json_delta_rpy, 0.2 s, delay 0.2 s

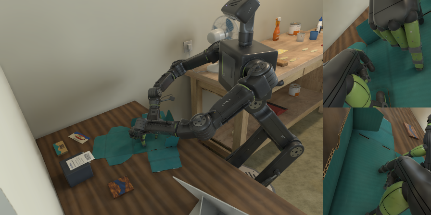R 480 -45 13, 1 1 -100, 28 96 1, 69, tips 15 -12 123, 15 101 125, 6 44 74, -10 40 66, -21 39 60. L 580 19 11, 3 -12 -99, -30 95 -13, 27, tips 16 -18 107, 16 -76 107, 6 -43 75, -10 -40 66, -22 -39 59. Base. Camera 520 1039 778, -6 -87 -49, -99 12 -10

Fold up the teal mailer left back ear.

{"right": {"grip": 0.56}, "left": {"position": {"x": -1.2, "y": 27.2, "z": 29.2}, "rotation": {"roll": 0.6, "pitch": 0.4, "yaw": 0.0}}}
